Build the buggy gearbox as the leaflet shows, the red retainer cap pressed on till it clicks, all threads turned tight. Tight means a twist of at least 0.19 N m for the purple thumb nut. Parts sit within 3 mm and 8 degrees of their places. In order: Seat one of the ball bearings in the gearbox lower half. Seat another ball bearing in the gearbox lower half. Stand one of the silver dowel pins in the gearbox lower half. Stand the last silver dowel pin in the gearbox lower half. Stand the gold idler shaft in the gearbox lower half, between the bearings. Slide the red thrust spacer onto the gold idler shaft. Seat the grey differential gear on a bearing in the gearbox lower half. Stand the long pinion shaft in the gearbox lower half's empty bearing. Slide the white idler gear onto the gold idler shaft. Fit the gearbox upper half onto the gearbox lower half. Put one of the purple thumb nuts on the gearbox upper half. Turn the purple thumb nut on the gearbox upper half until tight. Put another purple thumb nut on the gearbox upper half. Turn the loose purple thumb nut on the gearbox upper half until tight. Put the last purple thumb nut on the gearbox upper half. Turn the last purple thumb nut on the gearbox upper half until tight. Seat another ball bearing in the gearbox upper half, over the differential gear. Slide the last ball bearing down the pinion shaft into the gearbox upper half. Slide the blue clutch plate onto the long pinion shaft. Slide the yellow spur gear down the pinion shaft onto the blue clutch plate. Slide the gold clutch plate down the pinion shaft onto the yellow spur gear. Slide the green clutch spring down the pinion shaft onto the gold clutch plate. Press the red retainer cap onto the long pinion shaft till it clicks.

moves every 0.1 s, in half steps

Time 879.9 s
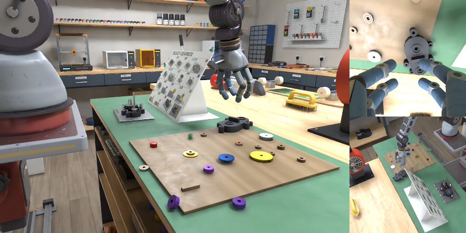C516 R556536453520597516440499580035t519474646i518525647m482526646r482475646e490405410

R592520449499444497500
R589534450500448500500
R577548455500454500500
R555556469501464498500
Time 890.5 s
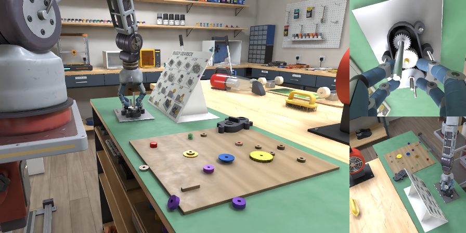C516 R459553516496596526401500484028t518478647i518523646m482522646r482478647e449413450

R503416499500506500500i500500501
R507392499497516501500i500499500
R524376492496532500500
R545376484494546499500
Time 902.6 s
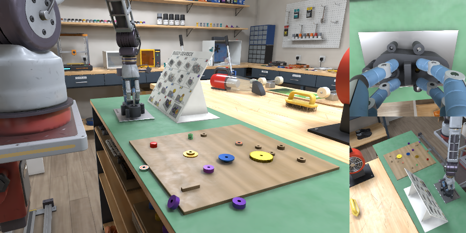C516 R459553516502600500534499406028t519478647i518522647m482523647r482478646e446419455

hold
hold
hold
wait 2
R500496500
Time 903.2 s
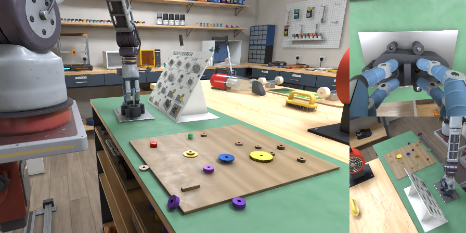C516 R459553516502600500534499406029t519477647i518523647m482523647r482477646e446419455

R500478500
R501454498
R506428487500498500500
R515416469500494500500
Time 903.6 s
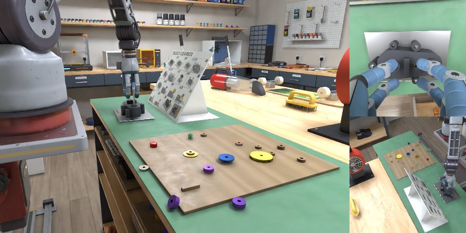C516 R459544515502600500535499406030t519477647i518523647m482523647r482477646e445413451

R532438429499486502500
R551472391498480504500
R561490370498474504500
R563494366498470504500
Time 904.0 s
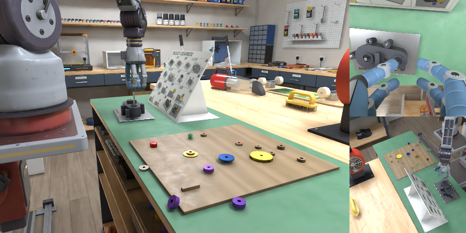C516 R468536495500600500547500412030t519477647i518523647m482523647r482477646e450401436

R563498366496468503500
R564500369496466503500
R562498368496462503500
R563498366496460503500
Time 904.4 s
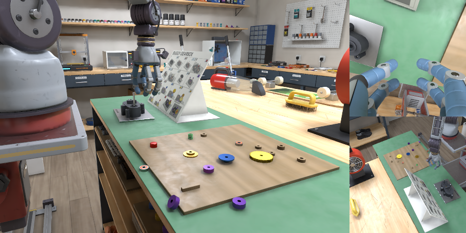C516 R481535467498600498567500426030t519477647i518523647m482523647r482477646e457394422

R564500369495458502500
R565500370495458502500
R565500369495458502500
R566498370495458502500
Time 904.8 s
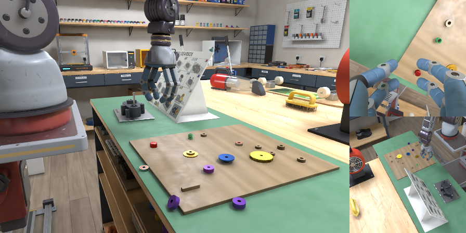C516 R493535442497600496584500446030t519477647i518523647m482523647r482477646e464390408

R566498372493458501500
R566500372493460501500
R565504371493462501500
R566508372494462499500
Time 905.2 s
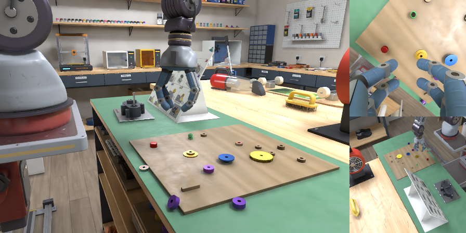C516 R508535411497600491597501476030t519477647i518523647m482523647r482477646e471389396

R566516374494464499500
R564530378496468500500
R556550394496474500500
R545566415496478498500
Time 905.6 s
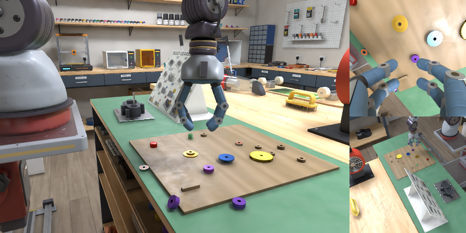C516 R521541386499599488600501499030t519477647i518523647m482523647r482477646e483393385

R529568450496484498500
R515556478496490498500
R508534497
R504512500498498499500
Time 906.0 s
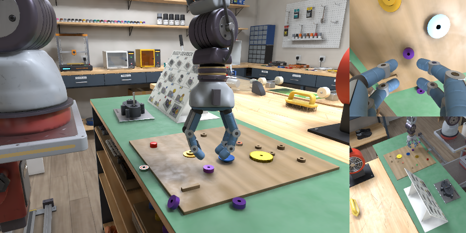C516 R524553379500599486600501507030t519477647i518523647m482523647r482477646e495401383

hold
hold
hold
hold
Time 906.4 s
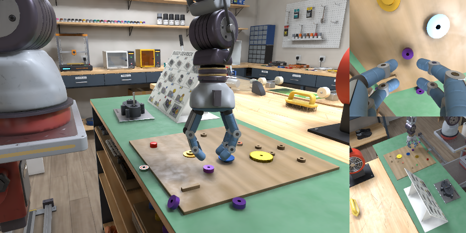C516 R525553379501599486600500507030t519477647i518523647m482523647r482477646e495401384

R500512500
R500524500
R500536500
R500540500
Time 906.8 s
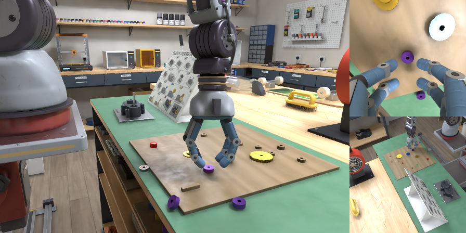C516 R525559379501599486600500507030t519477647i518523647m482523647r482477646e499404384

R500536500
R500526500
hold
R500504500
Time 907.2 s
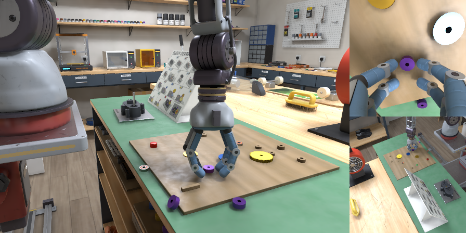C516 R525563379501599486600500507030t519477647i518523647m482523647r482477646e504409385

hold
hold
Rt500502500i500497500m500498500r500501500
Rt500506500i500494500m500495500r500505500
Rt500509500i500491500m500492500r500508500
